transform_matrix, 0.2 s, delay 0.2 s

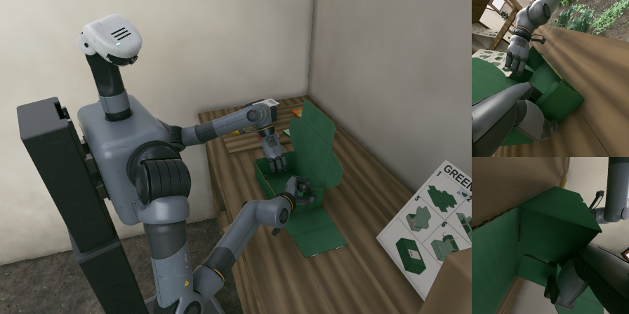R 542 -203 891, 92 -26 -29, 31 94 13, 0, tips 16 36 108, 24 50 109, 6 45 64, -14 43 56. L 552 25 849, 20 4 -98, 25 96 9, 5, tips 16 -37 122, 25 -58 123, 6 -58 123, -14 -58 120. Base. Camera -70 -776 1613, 41 71 -57, 84 -53 -6
right matrix: -0.245 0.310 0.919 0.542 0.206 0.943 -0.263 -0.203 -0.947 0.125 -0.295 0.891; gripper: 0.000; thumb: 0.016 0.036 0.108; index: 0.024 0.050 0.109; middle: 0.006 0.045 0.064; ring: -0.014 0.043 0.056
left matrix: -0.946 0.252 0.202 0.552 0.266 0.963 0.041 0.025 -0.184 0.092 -0.979 0.849; gripper: 0.005; thumb: 0.016 -0.037 0.122; index: 0.025 -0.058 0.123; middle: 0.006 -0.058 0.123; ring: -0.014 -0.058 0.120
base: 0.000 0.000 0.000

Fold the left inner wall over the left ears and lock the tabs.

right matrix: -0.235 0.307 0.922 0.542 0.194 0.945 -0.265 -0.203 -0.952 0.117 -0.282 0.883; thumb: 0.021 0.055 0.096; index: 0.023 0.032 0.094; middle: 0.006 0.045 0.063; ring: -0.013 0.043 0.056
left matrix: -0.947 0.250 0.200 0.553 0.264 0.964 0.044 0.024 -0.181 0.094 -0.979 0.847; gripper: 0.011; thumb: 0.016 -0.035 0.122; index: 0.025 -0.062 0.123; middle: 0.006 -0.062 0.123; ring: -0.014 -0.061 0.121
base: 0.000 0.000 -0.001
